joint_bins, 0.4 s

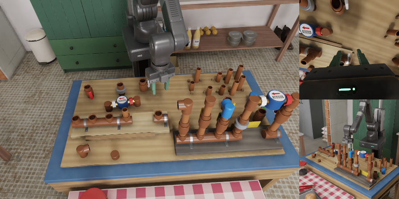R joints -1 41 87 0 51 -8, 560 -61 138, 0 -1 -100, -16 99 -1, 49. Torso joints 528. Base. Camera 1144 -236 763, -65 14 -75, 25 97 -3

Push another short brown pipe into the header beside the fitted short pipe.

81 122 154 128 109 127 114 128 128 128 128
